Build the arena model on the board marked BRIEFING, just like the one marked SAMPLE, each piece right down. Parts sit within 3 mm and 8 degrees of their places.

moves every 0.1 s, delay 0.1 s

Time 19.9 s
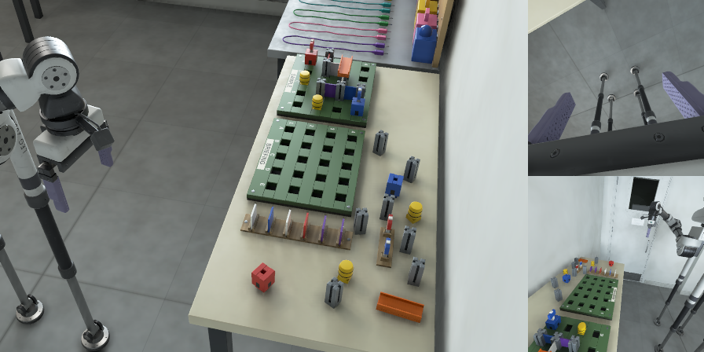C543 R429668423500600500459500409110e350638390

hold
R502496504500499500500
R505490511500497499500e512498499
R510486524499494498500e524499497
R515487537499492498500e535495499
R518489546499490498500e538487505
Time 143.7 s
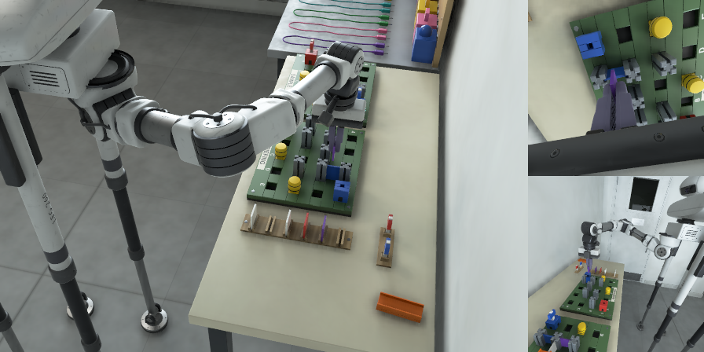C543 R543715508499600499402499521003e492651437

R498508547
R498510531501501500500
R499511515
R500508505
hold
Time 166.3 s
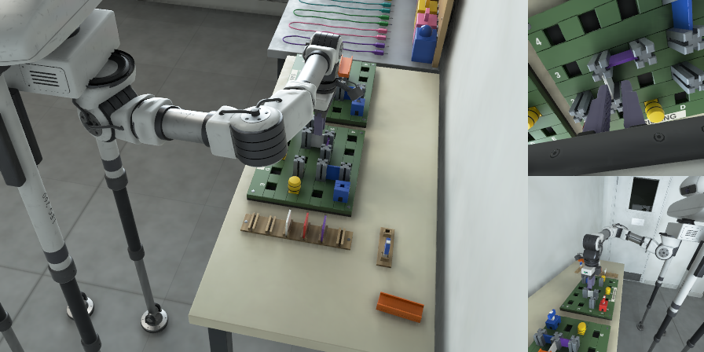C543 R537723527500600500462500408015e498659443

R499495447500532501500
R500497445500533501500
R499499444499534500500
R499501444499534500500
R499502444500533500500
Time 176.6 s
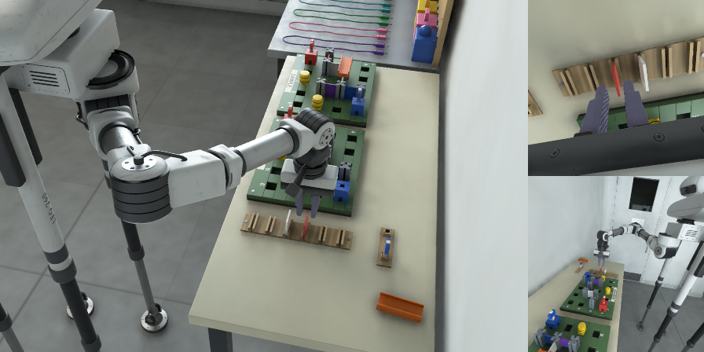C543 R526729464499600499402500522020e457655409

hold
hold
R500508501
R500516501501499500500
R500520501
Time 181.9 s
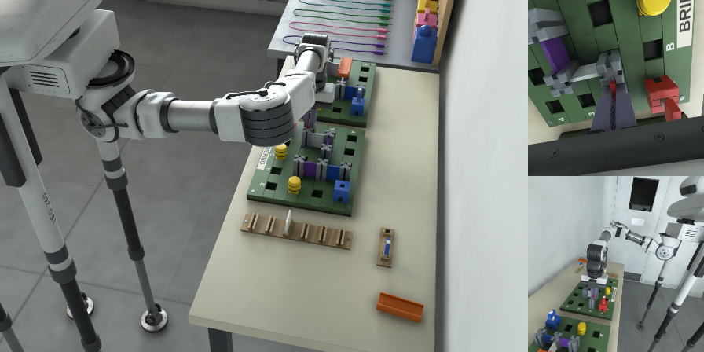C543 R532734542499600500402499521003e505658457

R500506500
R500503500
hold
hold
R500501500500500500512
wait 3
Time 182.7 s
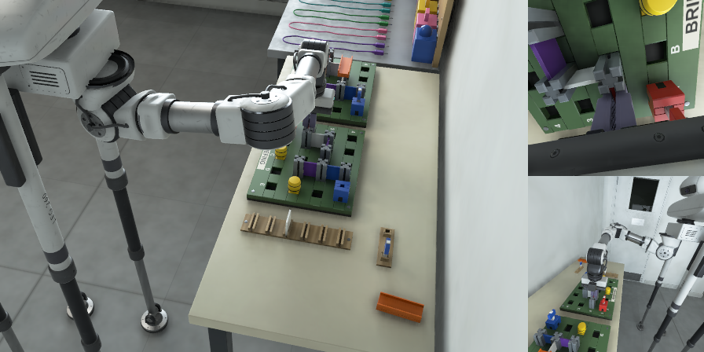C543 R532736542500600500402500521003e506659457

hold
hold
R500499500
hold
hold
hold
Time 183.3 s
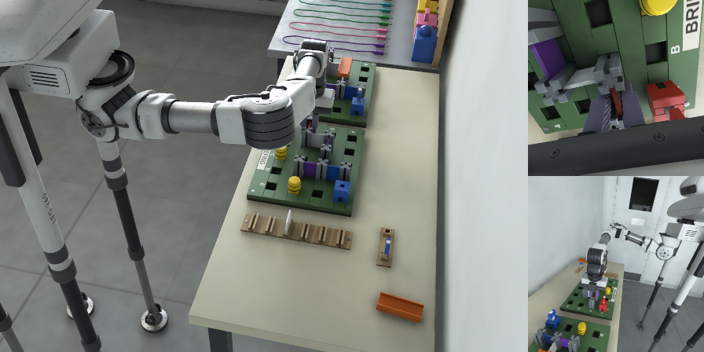C543 R532736542499600500402500521015e506659457

R500493500
R500482500
R499474495
R497472485
R494476471500500500505
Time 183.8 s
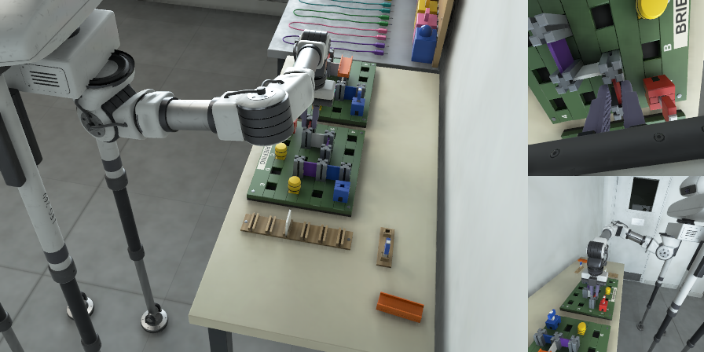C543 R531726539500600500402500521015e503654454

R491484457
R489492448
R489496445
R489498445
R488500445
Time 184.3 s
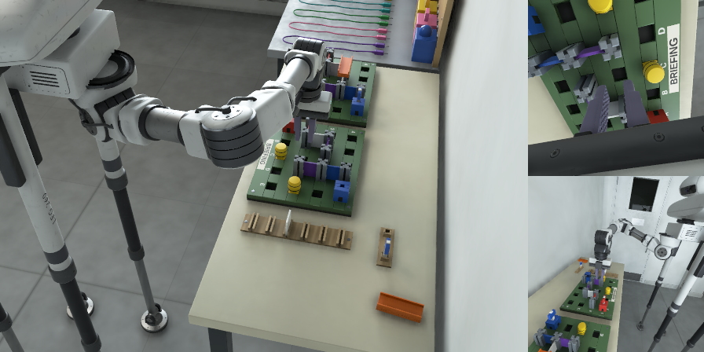C543 R526721512500600501402500522020e487651431

R488501445
R489502445499501501500
R489504445
R489506445499500500500
R489508447
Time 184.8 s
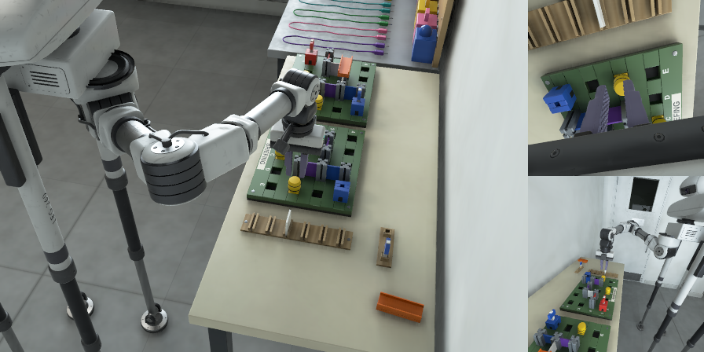C543 R520723482500600500402500522020e463653413

R490511451
R492514462
R496514478
R499511491
hold
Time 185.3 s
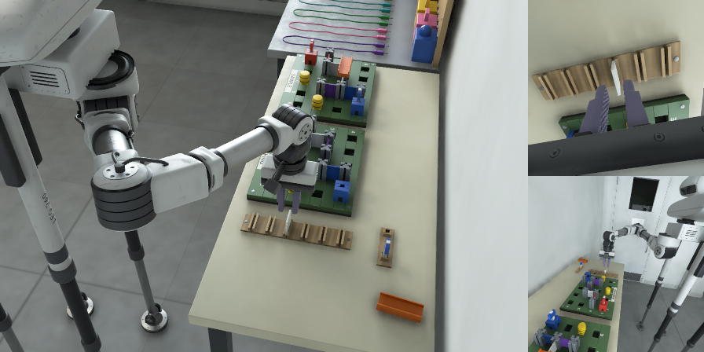C543 R516729466500600500402500522020e450657406

hold
hold
R500508501
R500517502
R500520502
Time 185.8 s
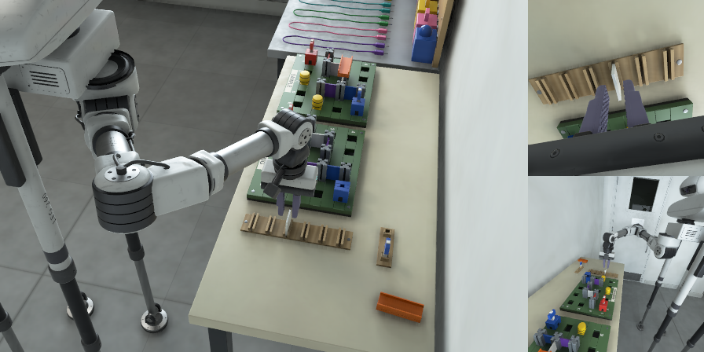C543 R516733466500600500402500522020e451658406

R501518502
R500514501
R500509500
R500504500
hold
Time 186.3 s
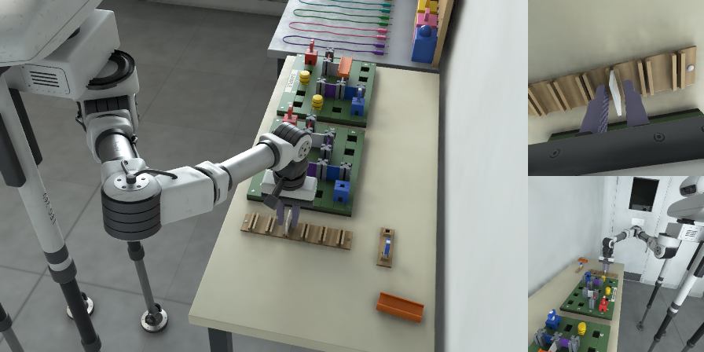C543 R516739466500600500402500522020e452662406

hold
R500500500500500500480
hold
hold
hold
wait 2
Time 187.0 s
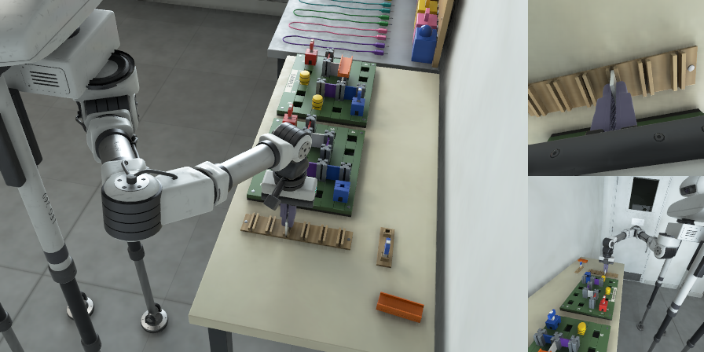C543 R516739466500600500402500522003e452662406

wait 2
R500488500
R501475502
R504463509
R509457518
R514460529
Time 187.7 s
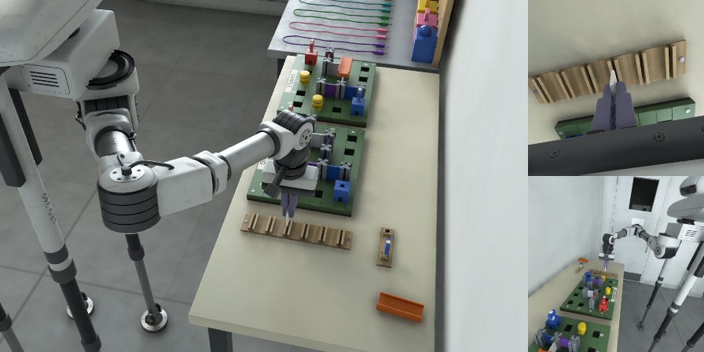C543 R518727469500600500402500522003e454654408

R519468539
R523480545
R524489548
R525497549
R524502548
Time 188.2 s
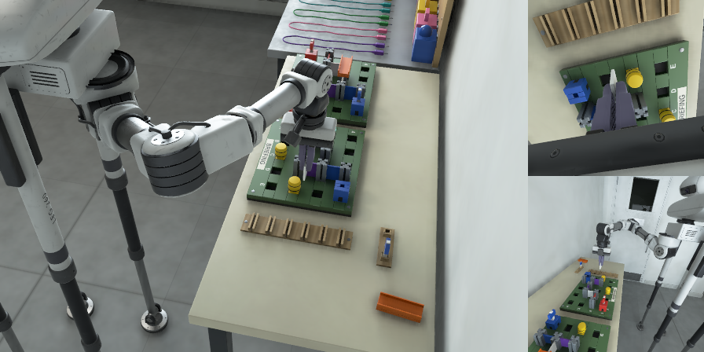C543 R529715491499600499402499522003e476648423

R523506545
R520508540
R514510526
R507511512
R502507504
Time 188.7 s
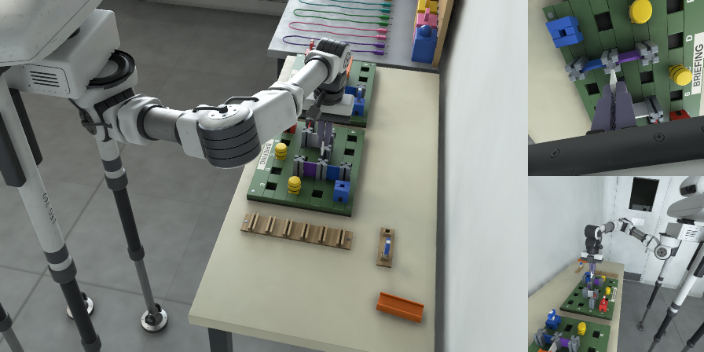C543 R539719511499600499402500522003e491651436

R500503501
hold
hold
R500503500
R500506500
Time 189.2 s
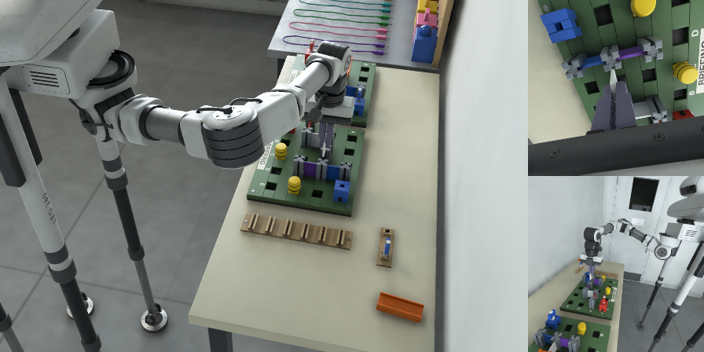C543 R539720511500600499402500522003e491651436

R500507499
R501508499
R501511500
R500515500
R500518500
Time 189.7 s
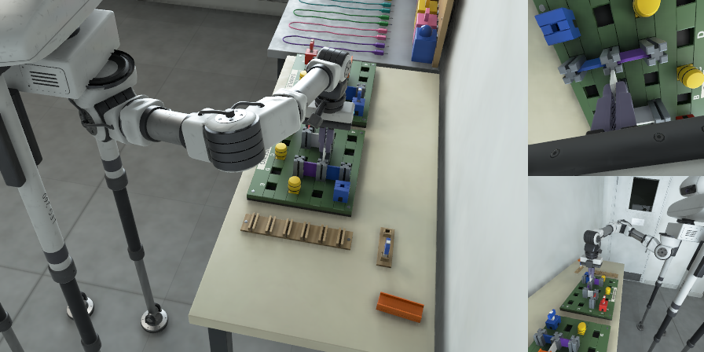C543 R539725511500600499402500522003e492654436

R500520500
R500518500
R500515500
R500510500
R500507500
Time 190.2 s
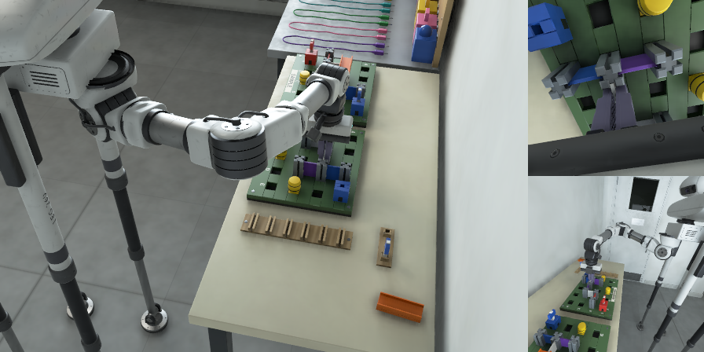C543 R539735511499600499402500522003e493658436

hold
hold
R500500500
hold
hold
hold
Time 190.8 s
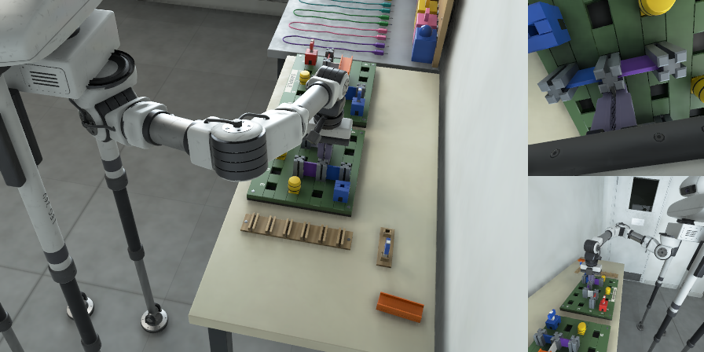C543 R539735511500600499402500522003e493658436

R500501500500500500512
hold
R500502500
hold
hold
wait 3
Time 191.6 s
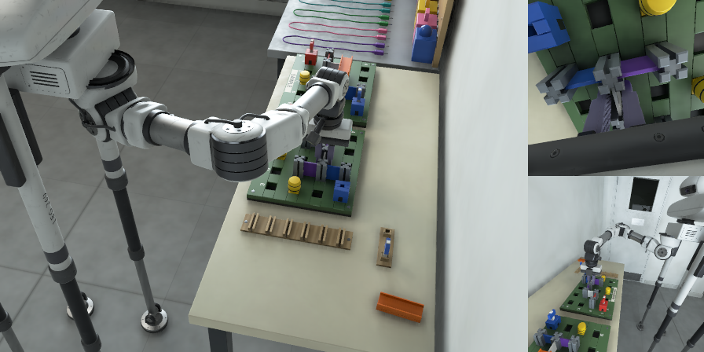C543 R539736511500600499402500522015e493659436

hold
hold
R500495500
R500484500
R501476498500497500500
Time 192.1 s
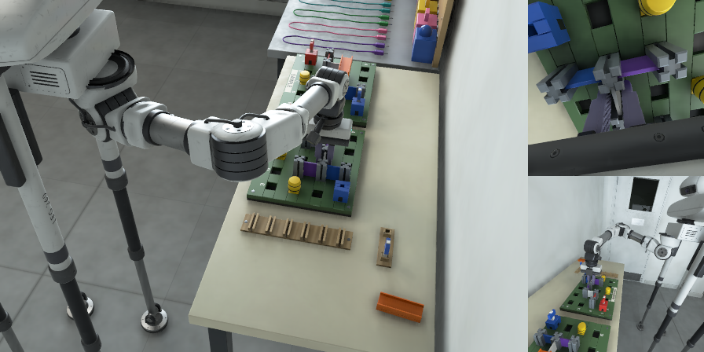C543 R539734511500600499402500522015e493657436

R503474492500492500500
R508477482500486500529
R513483470500479501500
R517490460500473501500
R520494454500470500500
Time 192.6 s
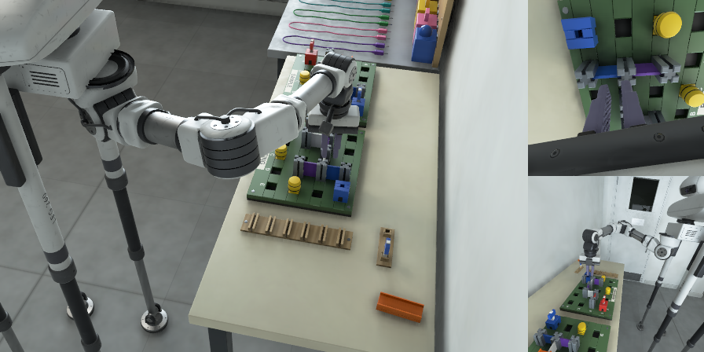C543 R543722502499600500400499496016e487655430

R521497450500467500500
R522499449500466500500
R522500448500466500500
R522501448500466500500
R522502449499466500500
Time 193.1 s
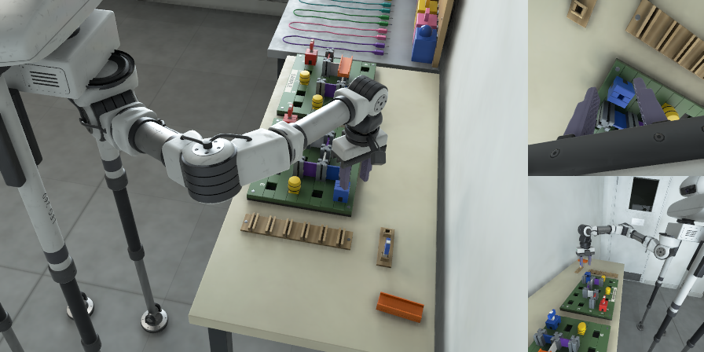C543 R555721474499600500420500439044e481661422

R522503450499466500500
R520504452500468500500
R518505457500471500500
R515507467499477499500
R510509480499484499500
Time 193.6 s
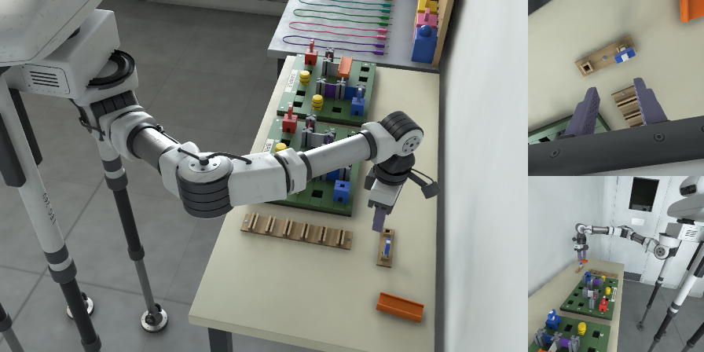C543 R566723449499600500466500406044e481666421

R505508489499491500500
R502505496500496500500
hold
hold
hold
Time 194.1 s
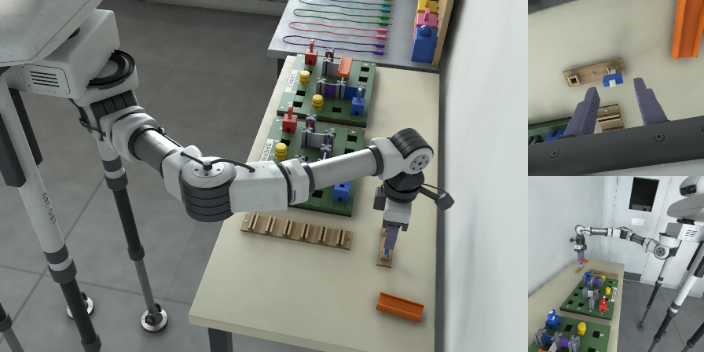C543 R568726445499600500478500402044e481667421

hold
R500508502500501500500
R501516503500502500500
R501521502
R501519501
R500514501
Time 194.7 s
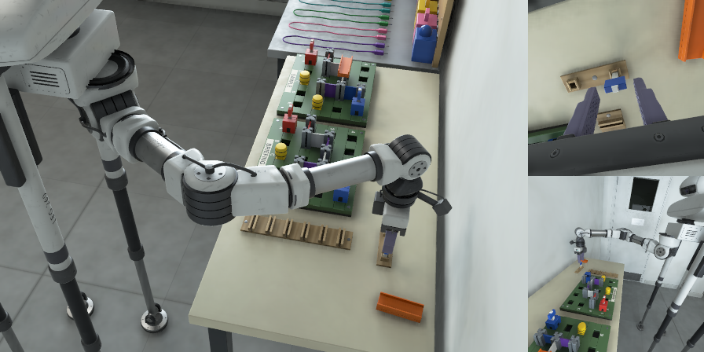C543 R568733446499600500476500403044e482671421

R500509500500501500500
hold
hold
R500500500500500500460
R500500500500500500460
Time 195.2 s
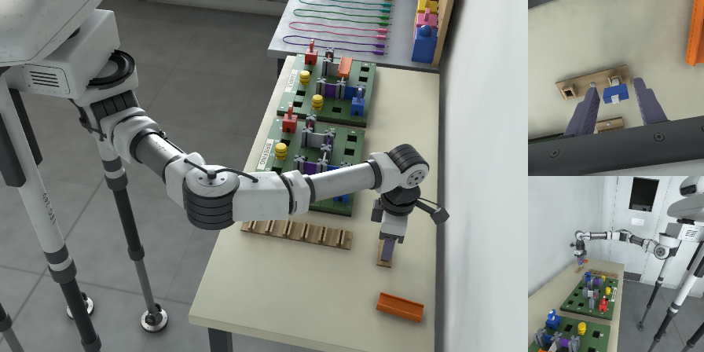C543 R568736446499600500475500403044e482672421

R500500500500500500460
R500500500500500500466
hold
hold
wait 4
R500490500
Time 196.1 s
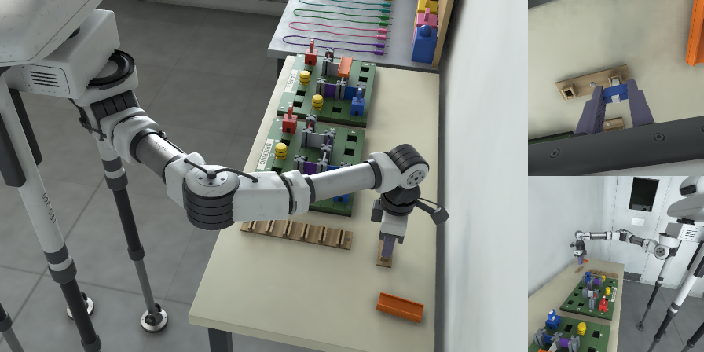C543 R568736446499600500475500403027e482672421

R499478502
R496466509500499500500
R491461518
R486465529
R482474537500499500500
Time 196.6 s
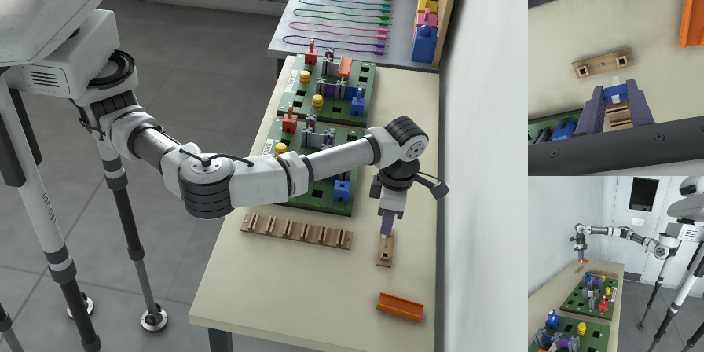C543 R565720453500600500476500403027e481663421

R479484543
R478492545
R478499546
R478503546500499501500
R480506542
